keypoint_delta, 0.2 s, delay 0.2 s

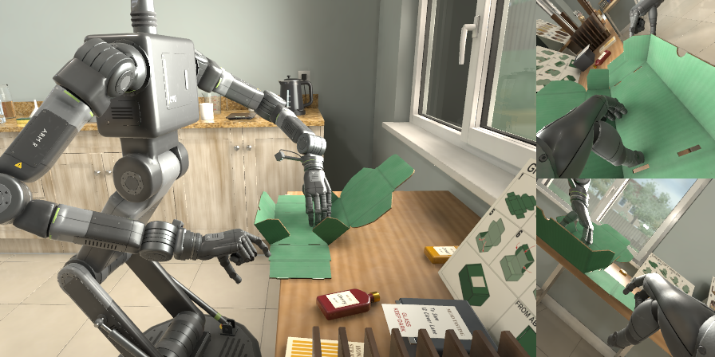R -48 443 767, 61 79 10, 78 -62 13, 52, tips 15 -4 124, 21 87 126, 5 40 64, -10 37 58, -27 36 54. L 117 439 1037, 1 100 0, -2 0 100, 75, tips 18 -1 125, 21 -91 125, 5 -90 124, -12 -93 122, -28 -94 107. Base. Camera 1216, -1 29 96, 100 3 0

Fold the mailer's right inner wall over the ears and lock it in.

R490565497530486494514479483i500500500m500499500r500500500l500500500 L499510503500500497499502506t497498500i500501501m500499501r500501500l500501500 B500500500
